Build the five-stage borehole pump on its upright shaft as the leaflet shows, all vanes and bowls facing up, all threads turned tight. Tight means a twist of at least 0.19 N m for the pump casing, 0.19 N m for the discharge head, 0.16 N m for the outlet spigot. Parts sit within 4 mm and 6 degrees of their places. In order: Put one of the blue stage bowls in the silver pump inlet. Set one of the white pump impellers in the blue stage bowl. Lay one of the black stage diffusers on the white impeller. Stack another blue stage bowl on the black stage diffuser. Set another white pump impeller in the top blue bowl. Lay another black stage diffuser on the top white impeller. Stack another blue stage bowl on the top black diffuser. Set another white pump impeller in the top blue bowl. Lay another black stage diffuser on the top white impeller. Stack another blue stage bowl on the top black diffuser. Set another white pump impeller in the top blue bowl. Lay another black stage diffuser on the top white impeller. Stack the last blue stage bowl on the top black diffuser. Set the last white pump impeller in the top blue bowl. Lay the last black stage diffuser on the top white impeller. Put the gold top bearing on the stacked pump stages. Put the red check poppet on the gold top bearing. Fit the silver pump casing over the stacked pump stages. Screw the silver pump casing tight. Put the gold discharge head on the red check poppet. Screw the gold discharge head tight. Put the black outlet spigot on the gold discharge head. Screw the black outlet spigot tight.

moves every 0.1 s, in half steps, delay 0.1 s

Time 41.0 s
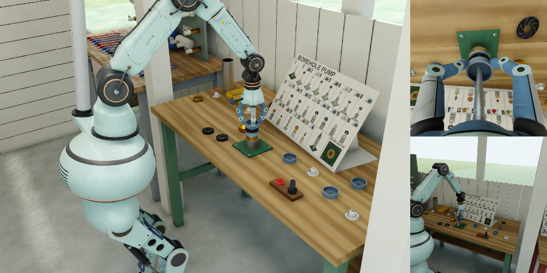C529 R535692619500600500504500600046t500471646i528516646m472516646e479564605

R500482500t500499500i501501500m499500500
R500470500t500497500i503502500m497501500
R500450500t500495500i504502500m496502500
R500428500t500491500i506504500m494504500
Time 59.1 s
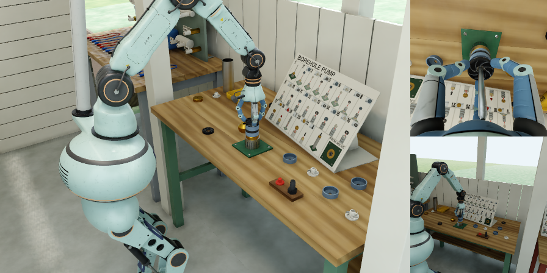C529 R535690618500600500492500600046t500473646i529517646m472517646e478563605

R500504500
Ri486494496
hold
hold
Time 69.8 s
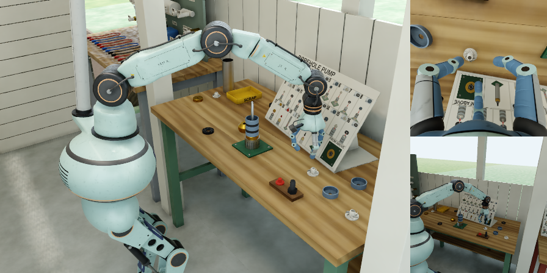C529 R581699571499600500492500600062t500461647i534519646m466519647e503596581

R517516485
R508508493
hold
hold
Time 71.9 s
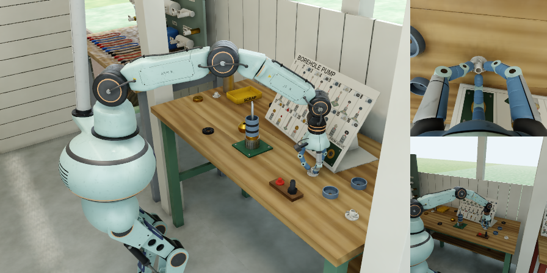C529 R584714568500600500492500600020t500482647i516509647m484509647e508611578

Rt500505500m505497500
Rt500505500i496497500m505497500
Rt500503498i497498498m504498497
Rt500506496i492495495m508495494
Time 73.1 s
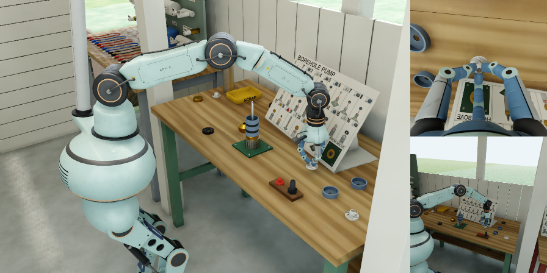C529 R582706570500600500492500600010t500487646i512507646m489506646e506603580

R446432555
R444430558
R444432558
R445432556
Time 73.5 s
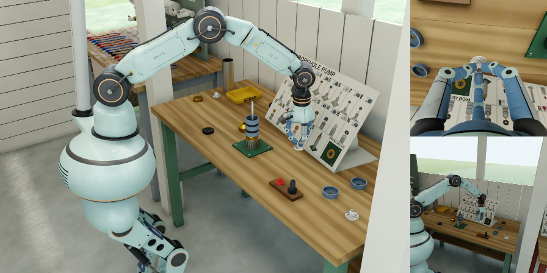C529 R571691582501600500492500600010t500487646i512507646m489506646e497583587

R444430558
R443430559
R443432559
R442436561
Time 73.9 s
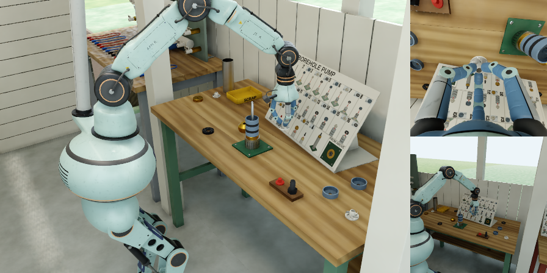C529 R559677594501600500492500600010t500487646i512507646m489506646e485568593

R437442563
R435448566
R435458569
R444474561
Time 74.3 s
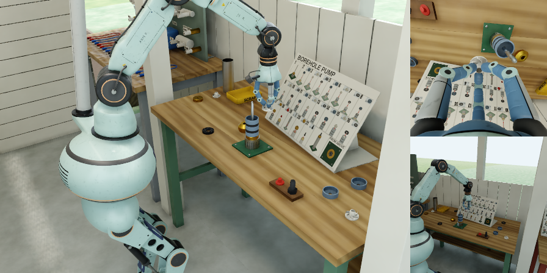C529 R546664607501600500492500600010t500487646i512507646m489506646e472556598

R454486548m510495495
R470494532
R481498521
R491500508
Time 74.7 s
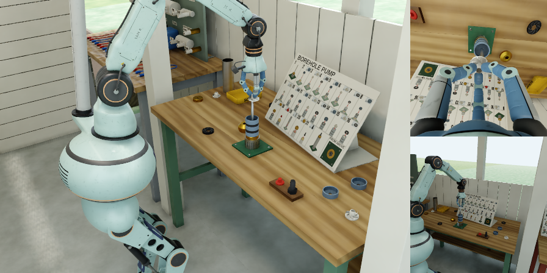C529 R536660619501600500492500600010t500487646i512507646m489506646e463551601

hold
hold
hold
R502506501
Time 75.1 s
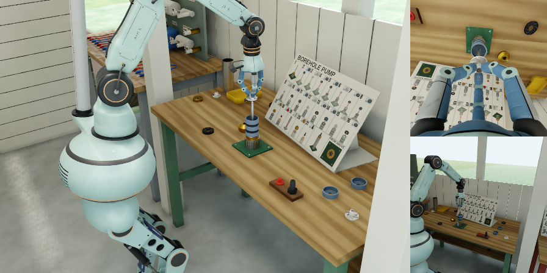C529 R535660619500600500492500600010t500487646i512507646m489506646e463551601

R502512501
R500514500
R500514500
R500516500
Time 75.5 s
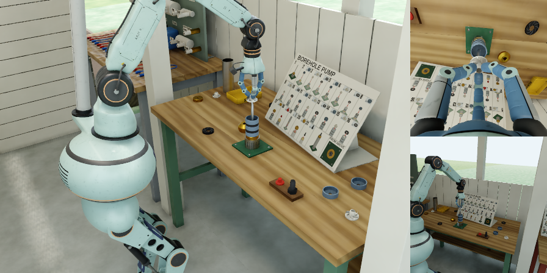C529 R535662619500600500492500600010t500487646i512507646m489506646e464552601

R500520500
R500530500
R502544501
R502566501
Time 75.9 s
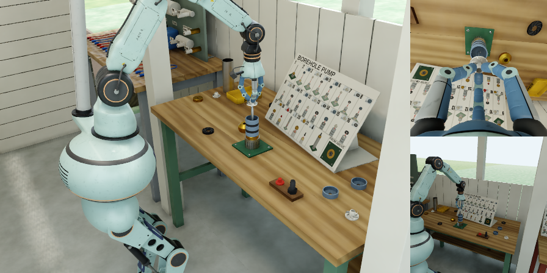C529 R535667619500600500492500600010t500487646i512507646m489506646e466553602

R500580500
R500564500
R500540500
R500520500
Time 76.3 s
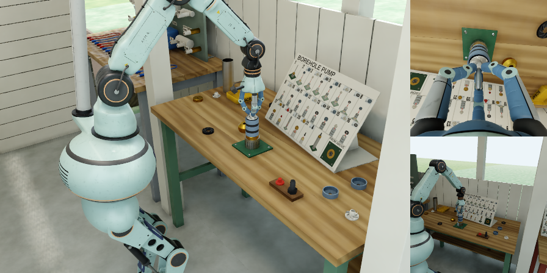C529 R535681619500600500492500600010t500487646i512507646m489506646e474559604

R500512500
hold
hold
R500498500t500506497i491495495m507496496
R500494500t500502499i497498499m502499499
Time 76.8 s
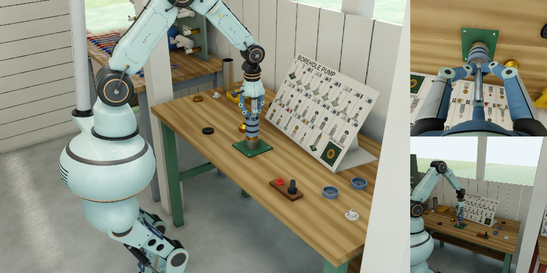C529 R535684619500600500492500600010t500487646i512507646m489506646e475560604

R500484500t500499500i501501500m499501500
R500470500t500497500i503502500m497502500
R500450500t500495500i504502500m496502500
R496430502t500484500i514508500m486508500
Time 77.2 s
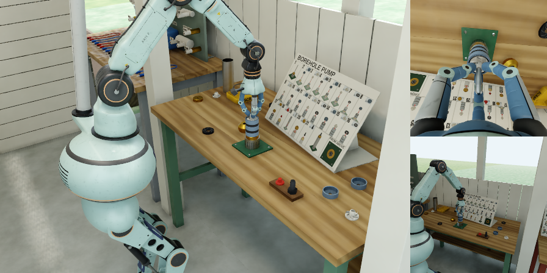C529 R535681619500600500492500600013t500486646i514508646m488507647e473559604

R482420514t500474500i523513500m477513500
R466424529t500473500i523514500m476514500
R447466547
R432514561m491505500
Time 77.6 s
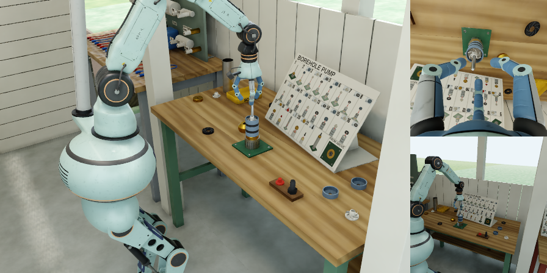C529 R530664624501600500492500600066t500458647i536521647m465520647e461550603

R429548564
R432564561
R435572556
R441574552
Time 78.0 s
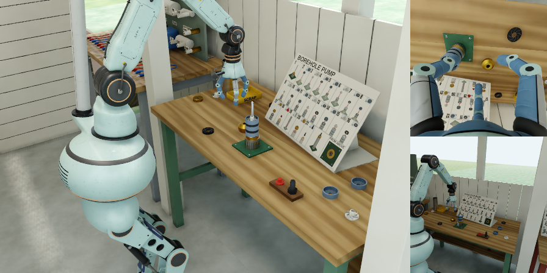C529 R517673635500600499492501600077t500453647i540524647m460523647e459551607

R441578552
R441576552
R441578552
R442574551
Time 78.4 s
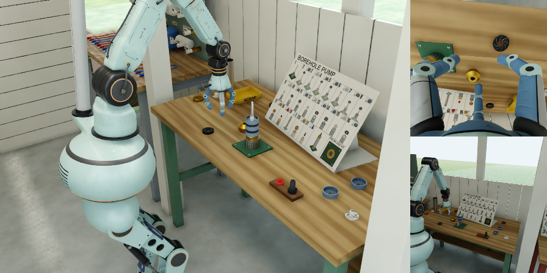C529 R504689647500600499492501600077t500453647i540524647m460523647e463556617

R450566544
R461550533
R474534523
R483520515
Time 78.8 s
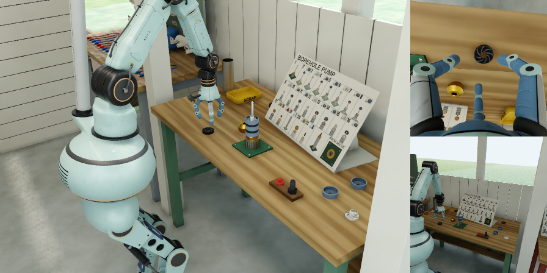C529 R493703656500600499492501600077t500453647i540524647m460523647e465563627

R492510507
hold
hold
hold
